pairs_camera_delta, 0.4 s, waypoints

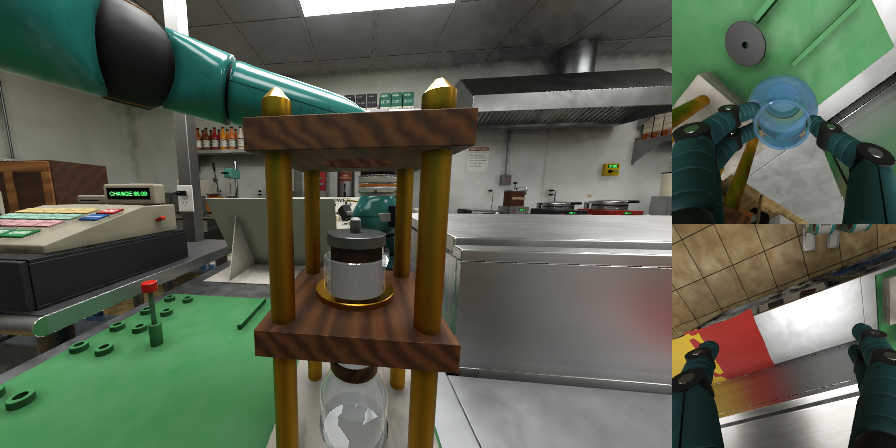R 402 -86 15, 0 99 13, -92 -5 40, 126, tips 0 -75 146, 12 74 147, -12 74 147. L 64 102 363, 0 99 13, 79 -8 61, 44, tips 0 30 145, 12 -31 146, -12 -31 146. Base. Head 24 7. Camera 277, 0 -99 -13

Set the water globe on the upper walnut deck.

R: position x=+0 y=+0 z=+0 | L: position x=+1 y=-159 z=-22 rotation rx=+0.0 ry=+0.0 rz=-0.1 grip=-15 thumb thumb_x=+0 thumb_y=-27 thumb_z=-9 index index_x=+0 index_y=+22 index_z=-6 middle middle_x=+0 middle_y=+23 middle_z=-6 | base forward=+0 left=+0 turn_left=+0.0
